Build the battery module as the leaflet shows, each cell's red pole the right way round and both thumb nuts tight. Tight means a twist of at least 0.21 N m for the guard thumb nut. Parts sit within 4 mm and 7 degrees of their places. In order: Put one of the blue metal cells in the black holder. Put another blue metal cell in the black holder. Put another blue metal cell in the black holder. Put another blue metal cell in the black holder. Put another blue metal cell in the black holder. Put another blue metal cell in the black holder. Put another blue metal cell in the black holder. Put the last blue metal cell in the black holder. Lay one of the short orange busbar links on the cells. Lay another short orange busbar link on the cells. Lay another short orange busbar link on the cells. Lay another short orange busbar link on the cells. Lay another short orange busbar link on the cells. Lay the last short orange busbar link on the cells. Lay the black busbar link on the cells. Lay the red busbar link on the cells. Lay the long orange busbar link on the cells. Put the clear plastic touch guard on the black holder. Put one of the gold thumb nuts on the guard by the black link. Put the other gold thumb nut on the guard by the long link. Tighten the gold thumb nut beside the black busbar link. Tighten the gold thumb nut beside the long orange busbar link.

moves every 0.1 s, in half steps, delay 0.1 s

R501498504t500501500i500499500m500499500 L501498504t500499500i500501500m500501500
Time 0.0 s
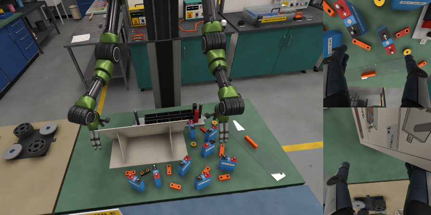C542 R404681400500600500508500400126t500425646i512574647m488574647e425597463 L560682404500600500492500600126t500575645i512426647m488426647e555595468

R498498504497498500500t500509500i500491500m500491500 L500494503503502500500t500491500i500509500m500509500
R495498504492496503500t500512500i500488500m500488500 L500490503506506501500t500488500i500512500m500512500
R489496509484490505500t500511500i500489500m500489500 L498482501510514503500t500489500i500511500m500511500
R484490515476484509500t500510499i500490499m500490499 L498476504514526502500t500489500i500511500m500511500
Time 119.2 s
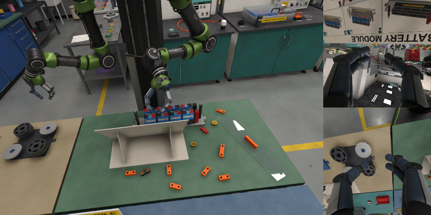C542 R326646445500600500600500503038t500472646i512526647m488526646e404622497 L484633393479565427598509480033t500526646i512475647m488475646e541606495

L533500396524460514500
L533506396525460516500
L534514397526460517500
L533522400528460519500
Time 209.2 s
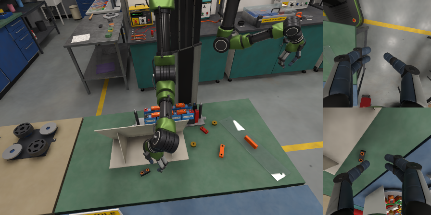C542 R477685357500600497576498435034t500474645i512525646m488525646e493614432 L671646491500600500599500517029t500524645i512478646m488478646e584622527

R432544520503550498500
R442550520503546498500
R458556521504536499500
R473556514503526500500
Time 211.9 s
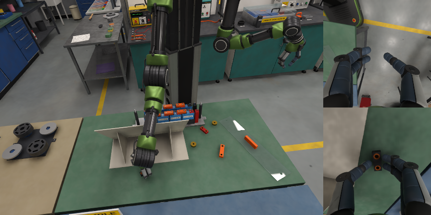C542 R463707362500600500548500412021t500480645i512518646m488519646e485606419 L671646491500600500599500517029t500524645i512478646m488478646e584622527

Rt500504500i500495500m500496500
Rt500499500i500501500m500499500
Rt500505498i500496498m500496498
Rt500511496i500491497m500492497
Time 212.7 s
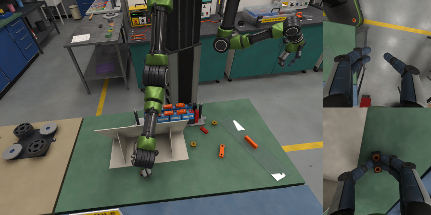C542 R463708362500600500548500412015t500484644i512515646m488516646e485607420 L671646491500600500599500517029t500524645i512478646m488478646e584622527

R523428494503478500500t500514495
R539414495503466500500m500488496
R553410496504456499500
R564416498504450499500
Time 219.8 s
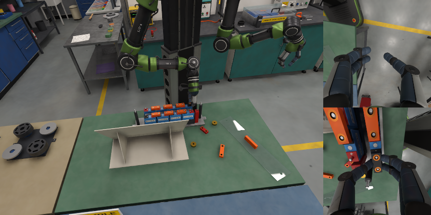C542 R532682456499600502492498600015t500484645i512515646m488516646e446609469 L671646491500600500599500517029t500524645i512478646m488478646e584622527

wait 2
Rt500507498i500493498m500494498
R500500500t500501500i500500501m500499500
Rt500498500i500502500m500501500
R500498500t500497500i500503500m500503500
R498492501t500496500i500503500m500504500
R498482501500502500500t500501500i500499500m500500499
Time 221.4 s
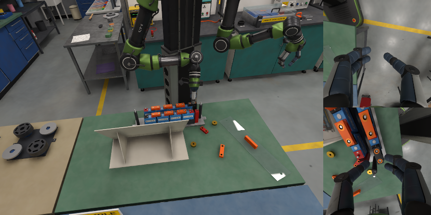C542 R533672454500600502520498598033t500474646i512525647m488524646e451612472 L671646491500600500599500517029t500524645i512478646m488478646e584622527

R506482485495552491500
R506482485493550485500
R505484483494550482500
R505484483493550478500
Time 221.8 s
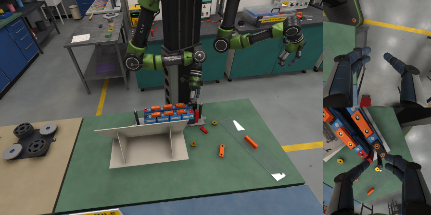C542 R534669452505600499545499589033t500474646i512525647m488525646e453613474 L671646491500600500599500517029t500524645i512478646m488478646e584622527

R505486483493550478500
R506488485494548477500
R506488485494548477500
R508488484496548475500
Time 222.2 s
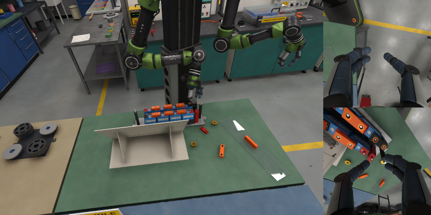C542 R535667449516598493566495575033t500474646i512525647m488525646e452612476 L671646491500600500599500517029t500524645i512478646m488478646e584622527

R508488481495548474500
R508490481497548474500
R508492481499548476500
R508492481501548476500
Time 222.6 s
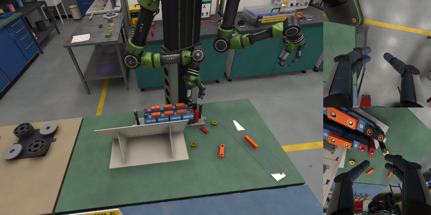C542 R537666446526595485582486556033t500474646i512525647m488525646e452612478 L671646491500600500599500517029t500524645i512478646m488478646e584622527

R508492481503548478500
R510492480506548478500
R510494480507548479500
R508496478508548478500
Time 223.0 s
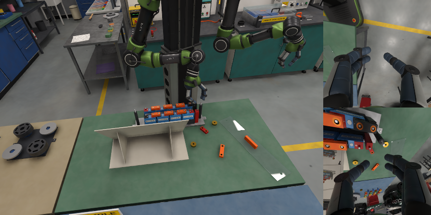C542 R538664443533592479591475533033t500474646i512525647m488525646e453612482 L671646491500600500599500517029t500524645i512478646m488478646e584622527

R508498478508546478500
R510500480508546478500
R511502479510546480500
R511504479511546479500
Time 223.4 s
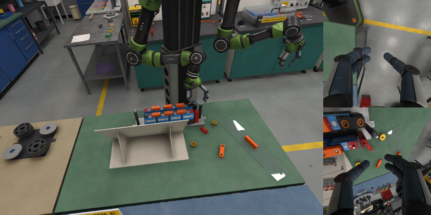C542 R540664440538589474593464509033t500474646i512525647m488525646e456613487 L671646491500600500599500517029t500524645i512478646m488478646e584622527

R511504479514548482500
R510506480515548483500
R510508480518548484500
R510512480519548485500
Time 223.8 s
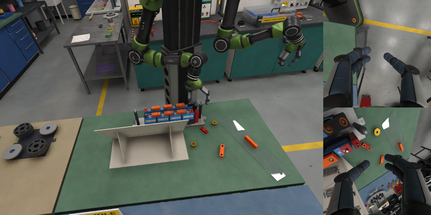C542 R542665436539587471588455483033t500474646i512525647m488525646e460614490 L671646491500600500599500517029t500524645i512478646m488478646e584622527

R510514480519548485500
R510516480519548485500
R508516481519548485500
R506518482520548484500
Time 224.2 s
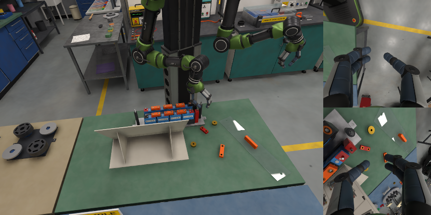C542 R543667433538587469576451458033t500474646i512525647m488525646e466615492 L671646491500600500599500517029t500524645i512478646m488478646e584622527

R506518485520548484500
R507520487520548484500
R506522488520546487500
R504522489521546488500
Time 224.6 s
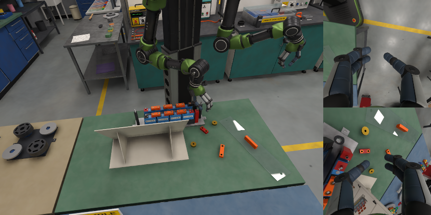C542 R545670430538587469559451435033t500474646i512525647m488525646e470616494 L671646491500600500599500517029t500524645i512478646m488478646e584622527

R504522489524546491500
R505522491525546493500
R505522491525546496500
R504522492525546496500
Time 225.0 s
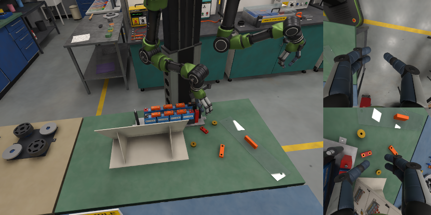C542 R545674429534589471538458418033t500474646i512525647m488525646e475618493 L671646491500600500599500517029t500524645i512478646m488478646e584622527

R504522492526546497500
R502522493526546500500
R503524495528546503500
R503524495528546506500
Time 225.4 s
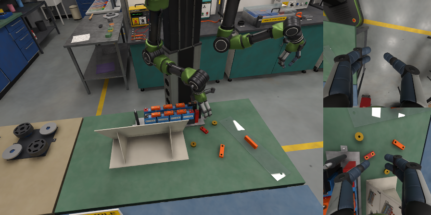C542 R546677427529593475516470406033t500474646i512525647m488525646e479619491 L671646491500600500599500517029t500524645i512478646m488478646e584622527

R503522495526548507500
R503522495525548509500
R502522496525548509500
R502522496524548511500
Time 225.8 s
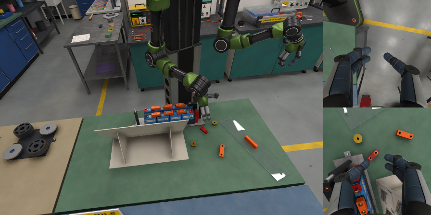C542 R547681427519597482493484402033t500474646i512525647m488525646e483620487 L671646491500600500599500517029t500524645i512478646m488478646e584622527

R500522497524548511500
R502524499523548513500
R503524498520548512500
R502524499518548514500
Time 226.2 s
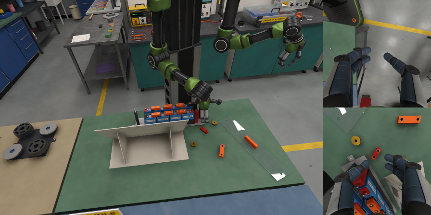C542 R547685426510599491469495405033t500474646i512525647m488525646e486621484 L671646491500600500599500517029t500524645i512478646m488478646e584622527

R500524497515548513500
R500524497514550512500
R499524498509552508500
R500526500505552503500
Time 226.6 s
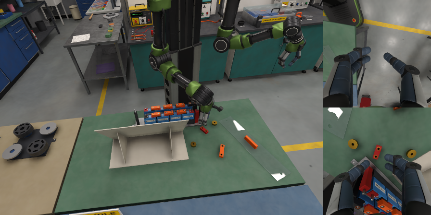C542 R547689426501600498446499416033t500474646i512525647m488525646e487622482 L671646491500600500599500517029t500524645i512478646m488478646e584622527

R498528501501550502500
R498534501500548500500
R497540502500538500500
R498542501500528500500
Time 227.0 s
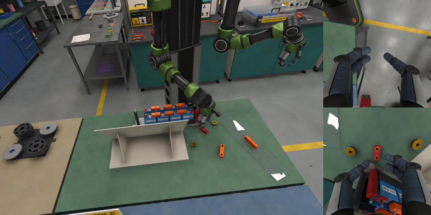C542 R547693426500600500425500433033t500474646i512525647m488525646e486621484 L671646491500600500599500517029t500524645i512478646m488478646e584622527

R498534501
R500526500
R500514500499502498500
hold
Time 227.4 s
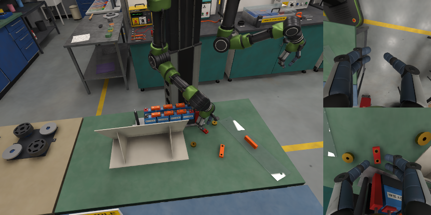C542 R547699426499600500420500441033t500474646i512525647m488525646e486621484 L671646491500600500599500517029t500524645i512478646m488478646e584622527

hold
hold
R498510501
R498522501t500505500i500495500m500497501
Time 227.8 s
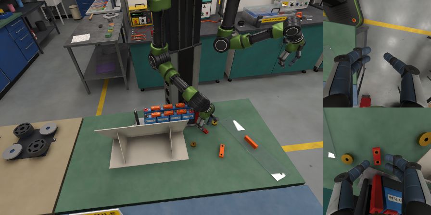C542 R547699426500600500420500440033t500474646i512525647m488525646e486621484 L671646491500600500599500517029t500524645i512478646m488478646e584622527

R501538502500498500500t500506500m500496501
R501548502t500506500i500495500m500495500
R501544502t500506500i500494500m500494500
R498534501t500506500i500495500m500494500
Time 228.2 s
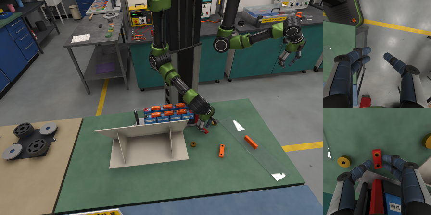C542 R547706426500600500420500440021t500481646i512519647m488520647e487622482 L671646491500600500599500517029t500524645i512478646m488478646e584622527

R498520501t500506500i500494500m500494500
Rt500501500i500499500m500494500
Rt500507497i500495498m500495498
Rt500513494i500490496m500491496
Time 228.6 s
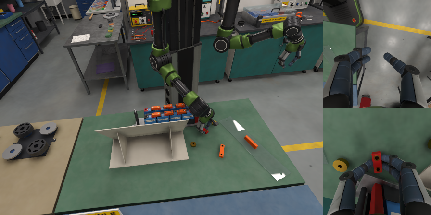C542 R547708426500600500420500440016t500483646i512517647m488517648e488622482 L671646491500600500599500517029t500524645i512478646m488478646e584622527

Rt500518492i500487495m500487495
hold
Rt500516493
R498496501500498500500i500487495
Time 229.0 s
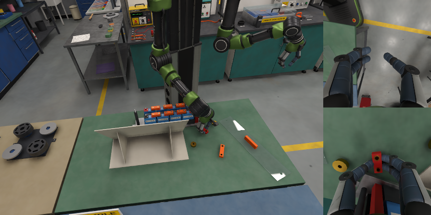C542 R547708426500600500420500440014t500485645i512516647m488517647e488622482 L671646491500600500599500517029t500524645i512478646m488478646e584622527

R497488500500496500500
R498480497500488500500
R498472494500478500500
R498470491500466500500
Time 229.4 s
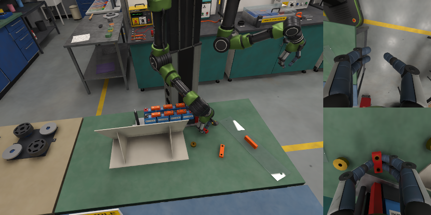C542 R547706425500600500423500436014t500485645i512516647m488517647e488622482 L671646491500600500599500517029t500524645i512478646m488478646e584622527

R499472488500456500500
R496476485500448500500
R495478484500446500500
R495480484500446500500
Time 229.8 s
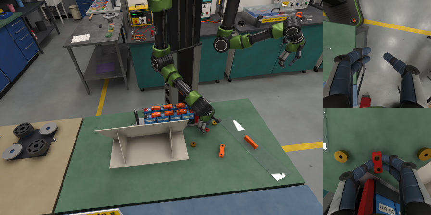C542 R547702423500600499441500419014t500485645i512516647m488517647e490622478 L671646491500600500599500517029t500524645i512478646m488478646e584622527

R495480484500446500500
R495480484496446498500
R495480487493446495500
R493480488489448493500
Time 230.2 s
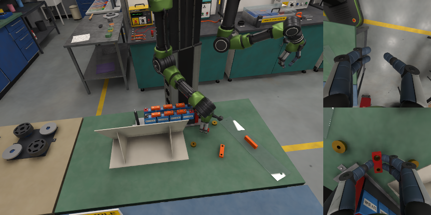C542 R546699420502600498466499406014t500485645i512516647m488517647e493623474 L671646491500600500599500517029t500524645i512478646m488478646e584622527

R493480488484450490500
R491480489481450489500
R493480491479450489500
R491480492477452490500
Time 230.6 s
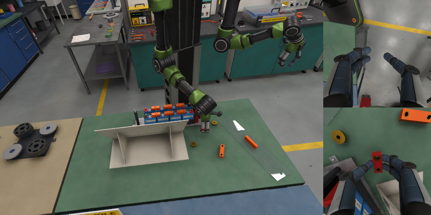C542 R546696418509599491492491401014t500485645i512516647m488517647e492622476 L671646491500600500599500517029t500524645i512478646m488478646e584622527

R492480493475452491500
R492480493475452494500
R491480495476452496500
R491478495476452499500
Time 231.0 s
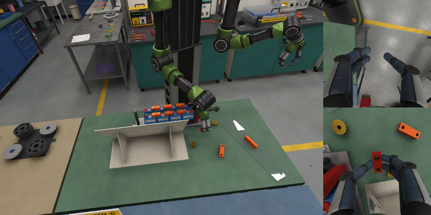C542 R545693417516597481517479404014t500485645i512516647m488517647e489622480 L671646491500600500599500517029t500524645i512478646m488478646e584622527

R489476496477452500500
R489476499477452503500
R490476500478452504500
R490476500478452504500
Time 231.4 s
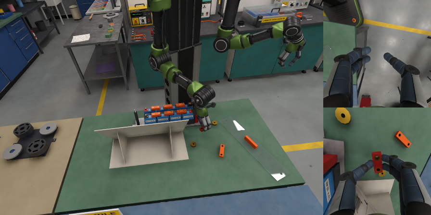C542 R543690416521594475540468414014t500485645i512516647m488517647e486622483 L671646491500600500599500517029t500524645i512478646m488478646e584622527

R490478503479450506500t500515494m500487494
R491476505480450510500
R489476506483450514500
R489476509484450515500
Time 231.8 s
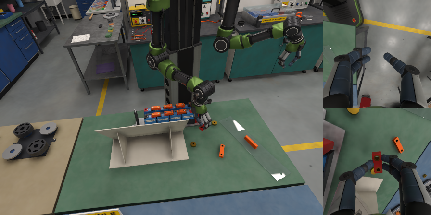C542 R542686416524593471562462432014t500485645i512516647m488517646e483621485 L671646491500600500599500517029t500524645i512478646m488478646e584622527

R489476509484450515500
R490478513485450517500
R490478513487450515500
R490480516488450517500
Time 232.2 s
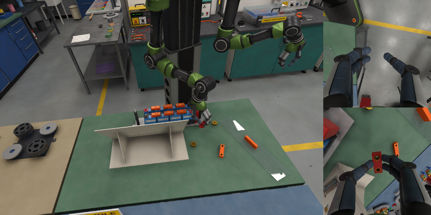C542 R541683418525592470581464454014t500485645i512516647m488517646e480620486 L671646491500600500599500517029t500524645i512478646m488478646e584622527

R490478516491450517500
R490480516492450519500
R491480517493450521500
R491482517495450519500
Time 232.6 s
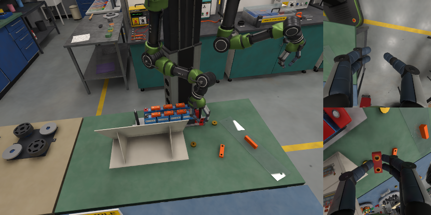C542 R539680420523593473593470479014t500485645i512516647m488517646e476620487 L671646491500600500599500517029t500524645i512478646m488478646e584622527

R492484519495450519500
R492484519496452518500
R492484519498452520500
R492486519502452522500
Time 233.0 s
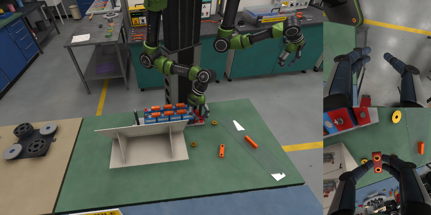C542 R538678423521595477598480504014t500485645i512516647m488517646e474619486 L671646491500600500599500517029t500524645i512478646m488478646e584622527

R494486518504450522500
R494486518507450522500
R494486518510452523500
R494488518510452523500
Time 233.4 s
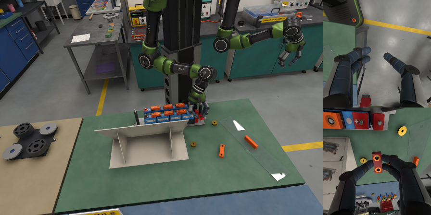C542 R537676425514598484595491529014t500485645i512516647m488517646e473619485 L671646491500600500599500517029t500524645i512478646m488478646e584622527

R495488519513452523500
R493490521514452522500
R493490521513452520500
R493490521514450517500
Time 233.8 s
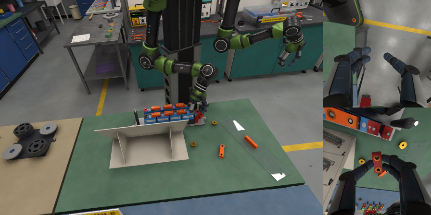C542 R536674428506600494585498552014t500485645i512516647m488517646e473619483 L671646491500600500599500517029t500524645i512478646m488478646e584622527

R493490521511450514500
R494490522507448509500
R493490523504446505500
R493490526501446502500
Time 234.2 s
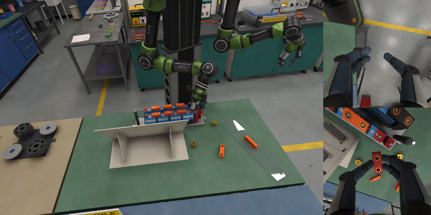C542 R536673432500600500568500573014t500485645i512516647m488517646e470619483 L671646491500600500599500517029t500524645i512478646m488478646e584622527

R493490526500444500500
R493490526500446500500
R493492526500444500500
R493492526500446500500
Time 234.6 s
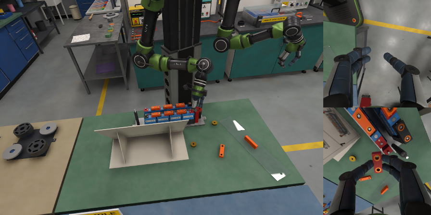C542 R535671435500600500544500590014t500485645i512516647m488517646e463616484 L671646491500600500599500517029t500524645i512478646m488478646e584622527

R493494526500446500500
R493494526499446498500
R493498526499446498500
R494502525500446500500
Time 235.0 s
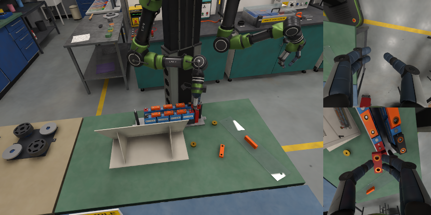C542 R534671439500600499517501599014t500485645i512516647m488517646e455613484 L671646491500600500599500517029t500524645i512478646m488478646e584622527

R494510522500450500500t500514494i500486494m500487495
R496520518502460499500
R495528514502472499500
R499528508
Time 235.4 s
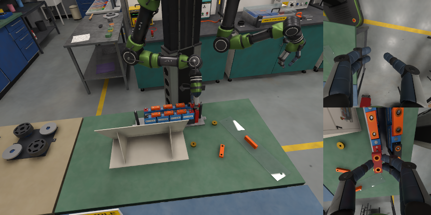C542 R533673442500600500494500600014t500485645i512516646m488516646e450610485 L671646491500600500599500517029t500524645i512478646m488478646e584622527

R498522504500492500500
R500514503
R498506501
hold
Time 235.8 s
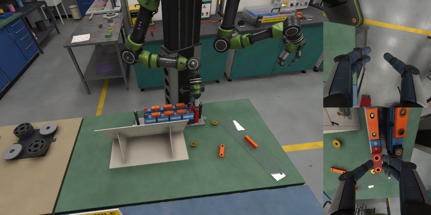C542 R533676443500600500490500600014t500485645i512516646m488516646e449610485 L671646491500600500599500517029t500524645i512478646m488478646e584622527

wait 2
R500504500502500499500
R499508498503502500500
R499510498
R499512498503502500500
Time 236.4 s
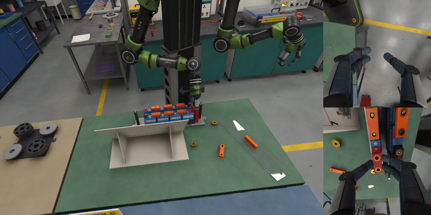C542 R533677442500600501491499600014t500485645i512516646m488516646e450610485 L671646491500600500599500517029t500524645i512478646m488478646e584622527

R500512500503500500500
R498512501
R498512501
R498512501
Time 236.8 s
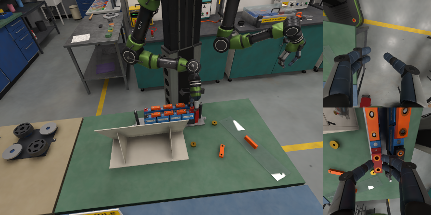C542 R533679442500600502491498600014t500485645i512516646m488516646e451610486 L671646491500600500599500517029t500524645i512478646m488478646e584622527

R500514500
R500514500
R500512500
R498512501
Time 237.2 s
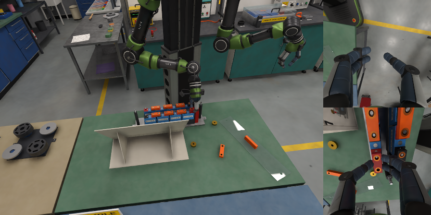C542 R533681442500600502491498600014t500485645i512516646m488516646e451610486 L671646491500600500599500517029t500524645i512478646m488478646e584622527

hold
hold
hold
Rt500511496i500490496m500491497
R500502500t500504499i500496499m500497499
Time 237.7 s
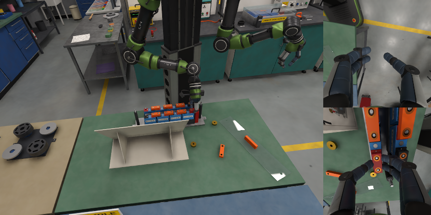C542 R533682442500600502491498600017t500483645i512518646m488518646e451610486 L671646491500600500599500517029t500524645i512478646m488478646e584622527

R500500500t500499500i500501500m500501500
R500498500t500498500i500502500m500502500
R498492501t500497500i500503500m500503500
R500482500500502500500t500500499i500499500m500500499
R503468495500508500500t500495500i500504500m500504500
R507456487500516500500t500493500i500506500m500505500
R516456475500528500500t500493501
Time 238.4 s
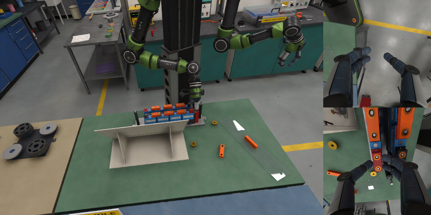C542 R533679442500600502493498600023t500480645i512520646m488521646e452611486 L671646491500600500599500517029t500524645i512478646m488478646e584622527

R522466463498540501500
R527478453498548501500t500498500m500502500
R532488447498552501500
R534496446498554501500
